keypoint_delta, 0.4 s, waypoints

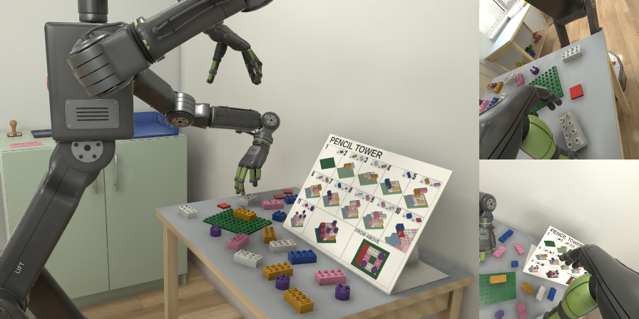R -14 122 1263, 0 100 0, 97 0 24, 96, tips 15 -12 123, 21 106 124, 4 106 125, -13 107 122, -28 104 102. L 40 494 1517, 1 100 0, 51 0 86, 78, tips 15 0 124, 24 -93 125, 6 -94 125, -10 -40 66, -21 -39 59. Base. Camera 549, 1 26 97, 100 -3 0

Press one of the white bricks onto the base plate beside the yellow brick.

R500500500500500500500500500 L505529497492500488504499511t500493501i500508500m500506500l500500500 B500500500
